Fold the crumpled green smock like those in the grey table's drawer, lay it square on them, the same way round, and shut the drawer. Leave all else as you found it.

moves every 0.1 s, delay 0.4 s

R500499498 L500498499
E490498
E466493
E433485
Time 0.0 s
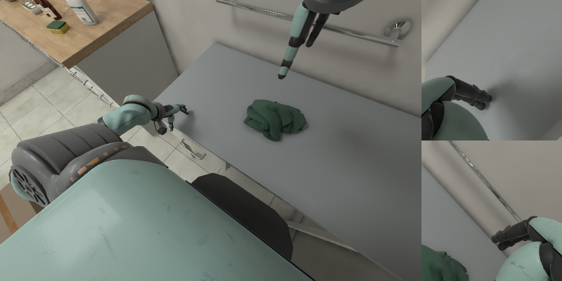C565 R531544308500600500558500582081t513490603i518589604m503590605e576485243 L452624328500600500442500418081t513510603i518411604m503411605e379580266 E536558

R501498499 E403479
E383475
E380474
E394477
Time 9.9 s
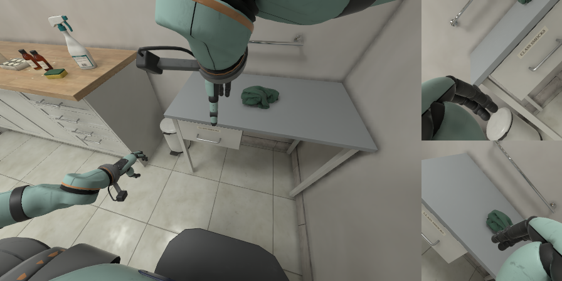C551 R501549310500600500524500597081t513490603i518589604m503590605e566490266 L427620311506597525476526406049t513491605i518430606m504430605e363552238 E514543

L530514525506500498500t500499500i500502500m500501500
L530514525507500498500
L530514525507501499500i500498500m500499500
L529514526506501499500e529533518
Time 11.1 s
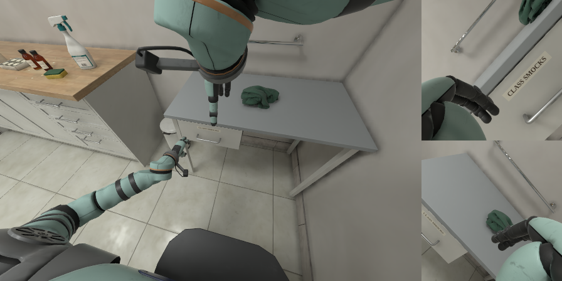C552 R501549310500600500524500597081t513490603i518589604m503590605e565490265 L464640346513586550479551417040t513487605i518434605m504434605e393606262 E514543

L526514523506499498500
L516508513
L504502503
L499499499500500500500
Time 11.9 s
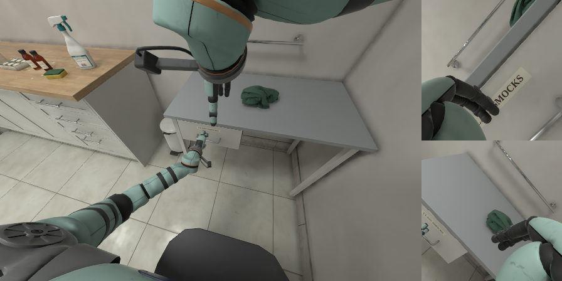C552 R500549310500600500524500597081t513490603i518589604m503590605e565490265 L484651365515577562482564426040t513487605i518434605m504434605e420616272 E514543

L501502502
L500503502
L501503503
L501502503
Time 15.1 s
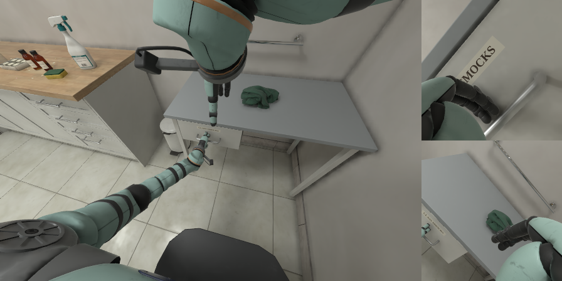C552 R500549310500600500524500597081t513490603i518589604m503590605e565490265 L487665376515577563482564426040t513487605i518434605m504435605e433615279 E514543

L501497500t500495500m500505500
L501497499t500495500i500505500m500505500
Lt500496500i500505500m500505500
Lt500496500m500505500
Lt500495500i500505500m500505500
Lt500495500i500505500m500505500
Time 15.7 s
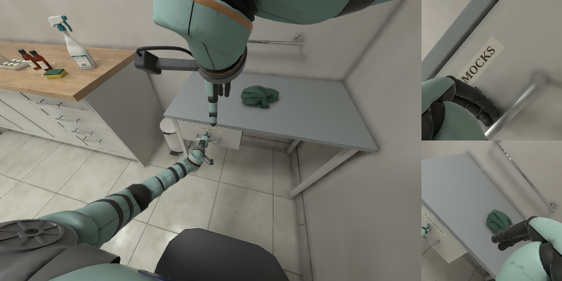C552 R500549310500600500524500597081t513490603i518589604m503590605e565490265 L487665376515577562482564426030t513482605i518439605m504440605e433615279 E514543

Lt500495500i500505500m500505500
L500497498t500495500i500505500m500505500
L500496498t500495500i500505500m500505500
Lt500495500i500505500m500505500
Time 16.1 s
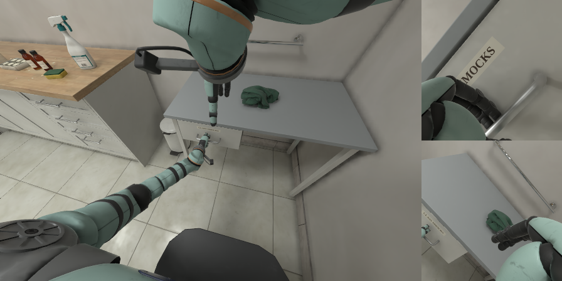C552 R500549310500600500524500597081t513490603i518589604m503590605e565490265 L487665376515577562482564426019t513477605i518445605m504446605e433615279 E514543

Lt500495500i500505500m500506500
Lt500495500i500505500m500506500
Lt500499500i500505500
L500497498t500495498i500502499m500501499
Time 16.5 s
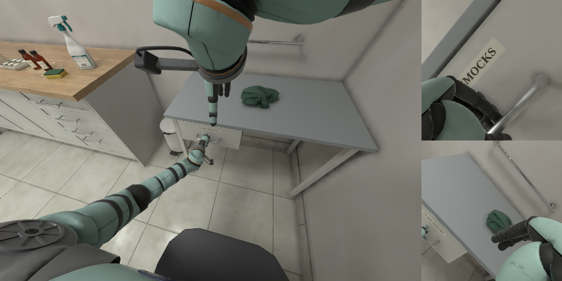C552 R500549310500600500524500597081t513490603i518589604m503590605e565490265 L487664376515577562482564426008t513471605i518451605m504452606e433615279 E514543

L500497495t501484494i499508496m500503497
L499498493t503475488i499514492m500506495
L499497492500501500500t503473486i499517491m501509494
L498496487i500518491m501510495
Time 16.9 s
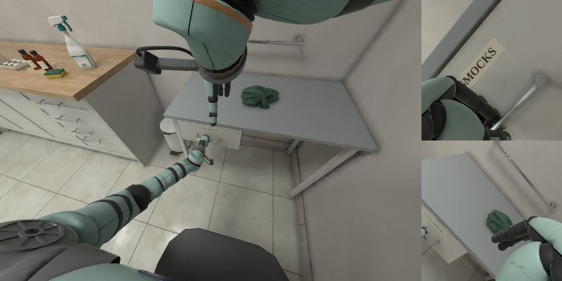C552 R500549310500600500524500597081t513490603i518589604m503590605e565490265 L487664376515577562482564426001t513469605i518455606m504457606e433615279 E514543

L496495481
L495494477500500500500
L495494477
L495494478499500501500
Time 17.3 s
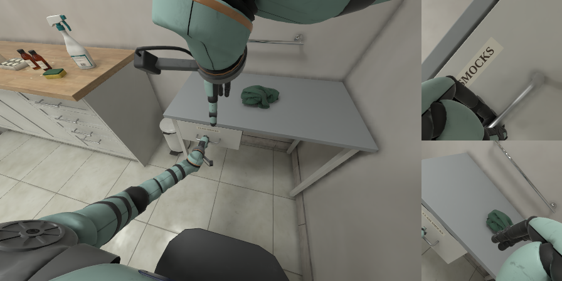C552 R500549309500600499524501597081t513490603i518589604m503590605e565489264 L486665373516577562481564425000t513464603i515455605m504456605e431616277 E514543

L496494478
L496495477500501500500
L495494476
L496494476500500500500
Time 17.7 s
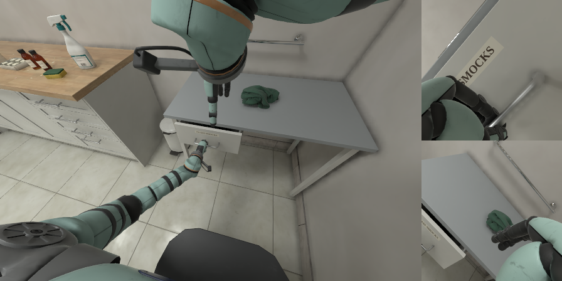C552 R500549309500600500524500597081t513490603i518589604m503590605e565489264 L484665365515578561481563425000t513464603i517455605m505457605e426618271 E514543

L496494477
R501498497 L496494477499501500500
L496494477
L496494477
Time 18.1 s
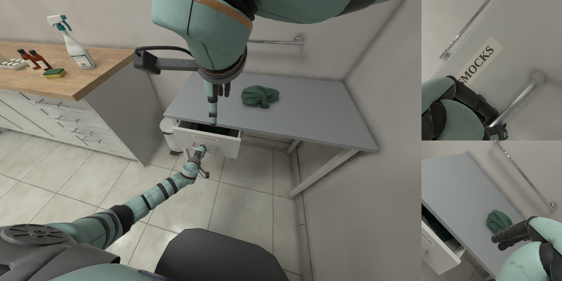C552 R500549309500600500524500597081t513490603i518589604m503590605e565489264 L482665357515578560480562424000t513464603i517455605m505457605e421620264 E514543

L496494477
L496494477500500500500
L497494477
L497494476500501501500
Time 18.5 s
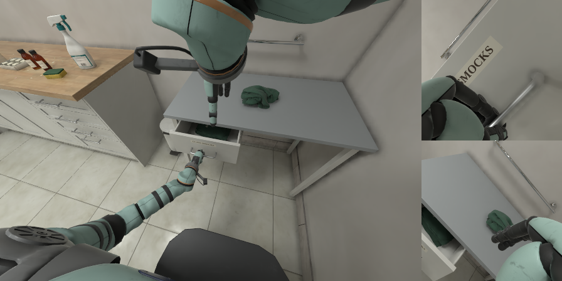C552 R500549309500600500524500597081t513490603i518589604m503590605e565489264 L480665348515579559480561423000t513464603i517455605m505457605e417621257 E514543

L496494476
L497494476500500500500
L497494477
L497494477499501500500
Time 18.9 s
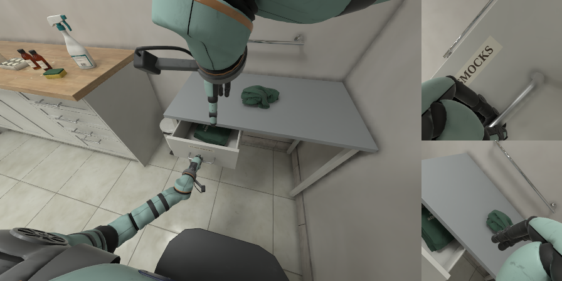C552 R500549309500600500524500597081t513490603i518589604m503590605e565489264 L478665340515580558480560423000t513464603i517455605m505457605e414621250 E514543

L497494476
L497494476
L497494476500500500500
L499494481
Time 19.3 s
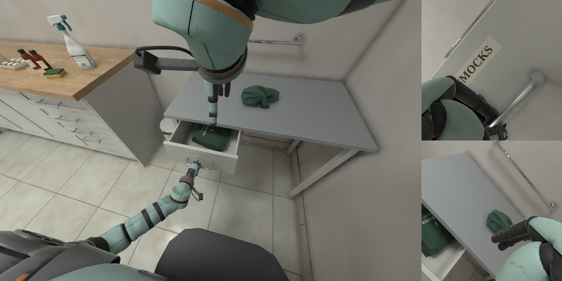C552 R500549309500600500524500597081t513490603i518589604m503590605e565489264 L475665332515580558479560422000t513464603i517455605m505457605e411621243 E514543

hold
hold
L502494496
L502494494
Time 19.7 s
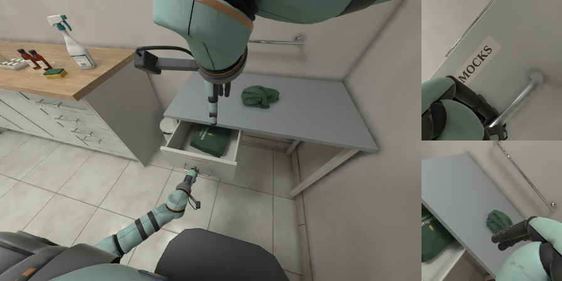C552 R500549309500600500524500597081t513490603i518589604m503590605e566489265 L473665323515581557479559422000t513464603i517455605m505457605e408620235 E514543

L501494492
L501494490
L501494490
L501494490
L501494490
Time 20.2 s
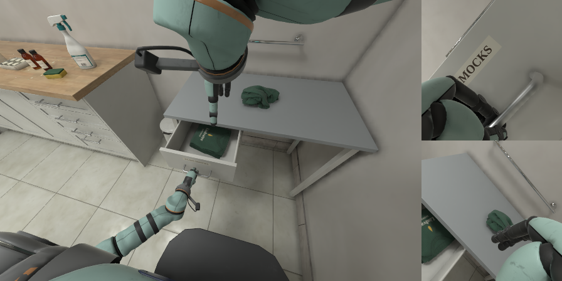C552 R501549309500600500524500597081t513490603i518589604m503590605e566490265 L473665323515581557479559422000t513464603i517455605m505457605e408620234 E514543

L501494489
L501494489
L501494490
L501494490
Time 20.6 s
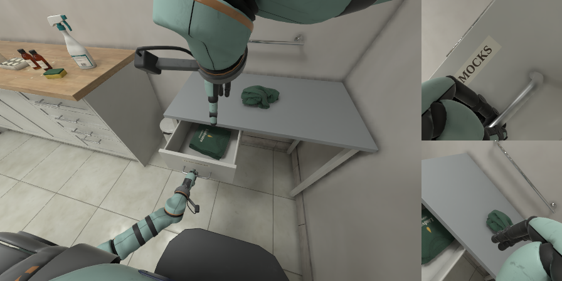C552 R500549309500600500524500597081t513490603i518589604m503590605e566489265 L473665320515581557479559422000t513464603i517455605m505457605e407619232 E514543

L501494490
L501494490
L501494490e495497498
L501494490
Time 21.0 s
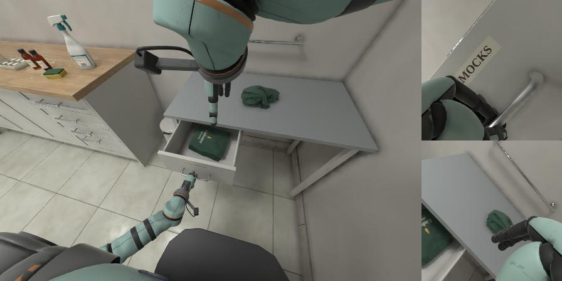C552 R501549309500600500524500597081t513490603i518589604m503590605e566490265 L472665318515581557479559422000t513464603i517455605m505457605e406619230 E514543

L501494490
L501494489
L501494489
L501494490
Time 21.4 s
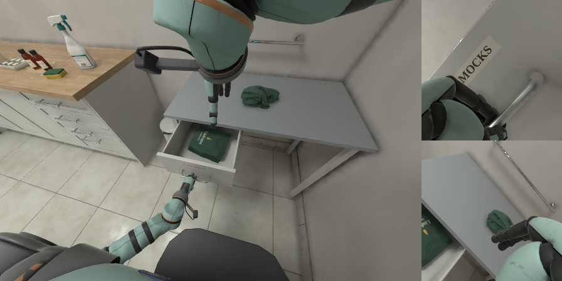C552 R501549310500600500524500597081t513490603i518589604m503590605e566490265 L471665315515581557479559422000t513464603i517455605m505457605e405618228 E514543

L501494490
L501494490
L501494489
L501494489
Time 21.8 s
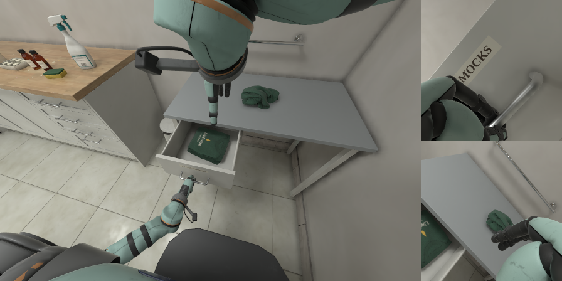C552 R501549310500600500524500597081t513490603i518589604m503590605e566490265 L471665313515581557479559422000t513464603i517455605m505457605e404617227 E514543

L501494490
L501494490
L501494489
L501494489
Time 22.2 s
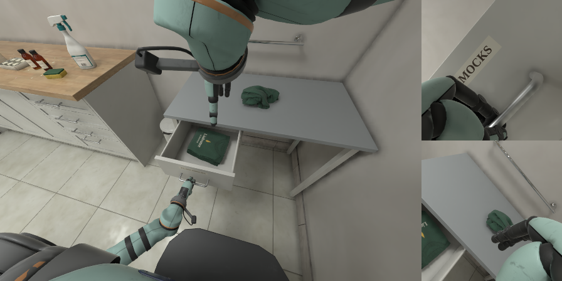C552 R501549310500600500524500597081t513490603i518589604m503590605e566490265 L470665311515581557479559422000t513464603i517455605m505457605e404617225 E514543

L501494490
L502494490
L501494490
L501494489
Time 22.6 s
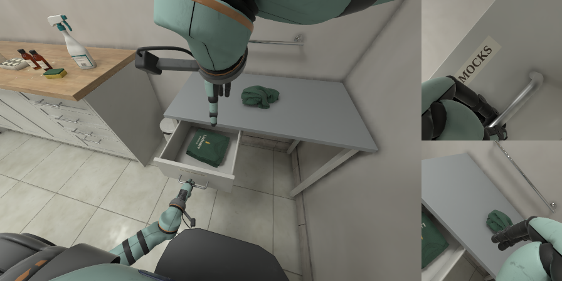C552 R501549310500600500524500597081t513490603i518589604m503590605e566490265 L469665308515581557479559422000t513464603i517455605m505457605e403616223 E514543

L501494489
L501494490
L502494490
L502494490
